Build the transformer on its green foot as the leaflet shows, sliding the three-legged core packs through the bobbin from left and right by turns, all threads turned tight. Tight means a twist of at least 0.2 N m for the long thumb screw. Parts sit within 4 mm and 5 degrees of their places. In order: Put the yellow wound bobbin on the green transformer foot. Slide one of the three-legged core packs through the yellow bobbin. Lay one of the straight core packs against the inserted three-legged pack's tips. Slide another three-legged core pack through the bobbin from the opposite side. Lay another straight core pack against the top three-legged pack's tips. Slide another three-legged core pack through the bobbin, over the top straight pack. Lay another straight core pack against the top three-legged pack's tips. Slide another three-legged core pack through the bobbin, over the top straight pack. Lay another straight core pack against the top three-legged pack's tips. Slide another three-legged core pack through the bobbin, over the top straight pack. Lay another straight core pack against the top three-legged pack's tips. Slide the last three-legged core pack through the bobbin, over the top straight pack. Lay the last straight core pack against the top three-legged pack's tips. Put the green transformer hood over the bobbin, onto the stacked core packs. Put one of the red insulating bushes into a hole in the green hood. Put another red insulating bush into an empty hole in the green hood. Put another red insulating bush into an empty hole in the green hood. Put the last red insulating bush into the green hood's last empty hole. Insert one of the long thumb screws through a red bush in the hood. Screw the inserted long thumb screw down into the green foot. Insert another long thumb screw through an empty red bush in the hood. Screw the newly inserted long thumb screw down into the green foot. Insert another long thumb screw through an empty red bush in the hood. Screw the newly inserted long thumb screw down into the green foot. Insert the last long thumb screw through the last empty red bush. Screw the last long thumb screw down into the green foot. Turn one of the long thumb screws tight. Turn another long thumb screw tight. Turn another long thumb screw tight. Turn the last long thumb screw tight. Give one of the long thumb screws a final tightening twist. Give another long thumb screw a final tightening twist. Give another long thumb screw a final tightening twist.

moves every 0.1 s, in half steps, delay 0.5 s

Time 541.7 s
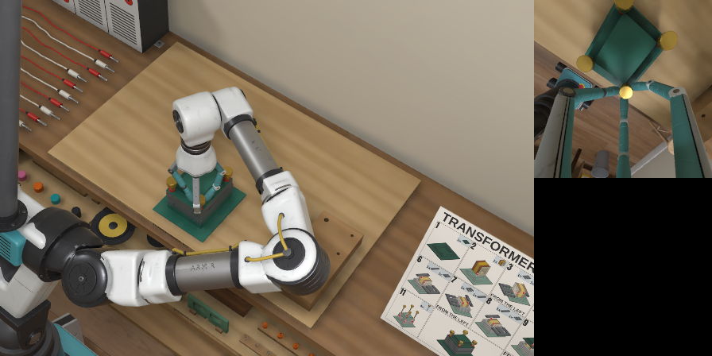C554 R482858494501600500586499449017t500488695i519510699m492507695e526790419

R495496504501516502500
R495496504501522502500
R493496504500524500500t501520492i450482474
hold
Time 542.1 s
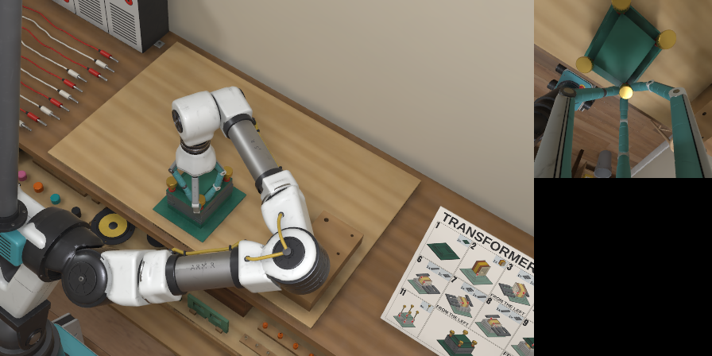C554 R482858494501600500586499449017t500488695i519511699m492507695e526790419

hold
hold
Rt501520492i449483474
hold
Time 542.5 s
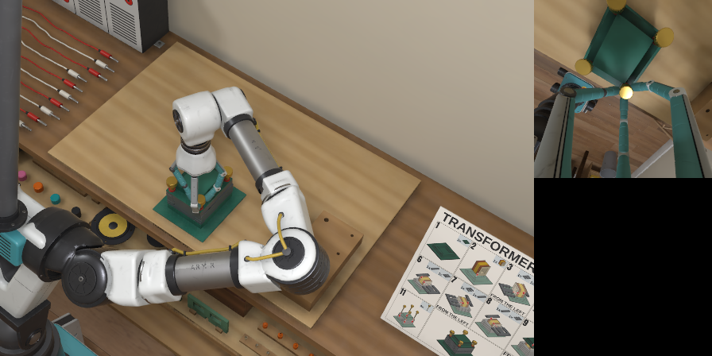C554 R482858495500600500581500442017t500488695i519511699m492507695e526790419

R494496502501504502500t501520492i449483473
R494496502501508502500t501520492
R494496502501514502500t501520492i449483473
R494496502500516500500t501520492
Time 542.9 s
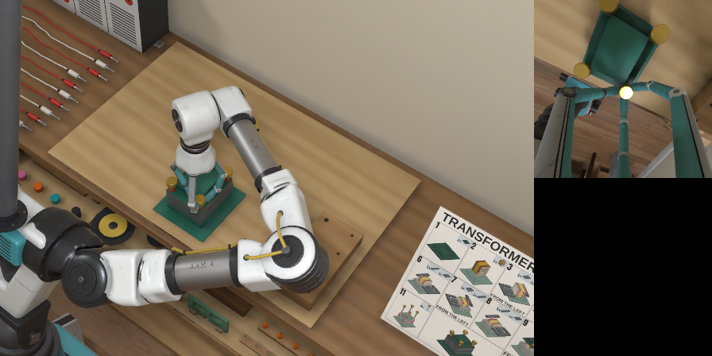C554 R482858495501600500578499438017t500488695i519511699m492507695e526789419

R494496502500518500500t501519492m532477479
Rt501519493i448484473m532477480
Rt501519493
R494496502t501519493
